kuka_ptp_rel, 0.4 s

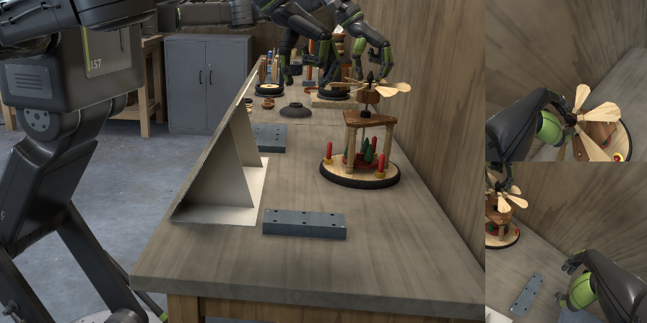R joints 101 21 -84 97 -112 81 -115, 523 6 320, 0 1 -100, 97 23 0, 45, tips 15 17 124, 24 77 126, 6 77 125, -10 40 66, -22 40 59. L joints 90 56 -78 75 80 -64 16, 619 368 273, 1 -5 -100, -100 9 -2, 29, tips 14 -25 125, 24 -69 126, 6 -69 125, -10 -41 64, -22 -40 58. Torso joints 451. Base. Camera 668 -784 464, -30 88 -36, 95 32 1

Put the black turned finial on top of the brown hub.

R: GRIP(44.8)
L: PTP_REL {A1 0.38, A2 -0.12, A3 0.14, A4 -0.02, A5 0.03, A6 -0.50, A7 0.06}
L: GRIP(29.8)
L: SET_thumb({thumb_x 1.0, thumb_y -1.0, thumb_z 0.0})
L: SET_index({index_x 0.0, index_y 1.2, index_z 0.0})
L: SET_ring({ring_x 0.0, ring_y 0.1, ring_z 1.4})
L: SET_little({little_x -0.1, little_y 1.0, little_z 0.1})
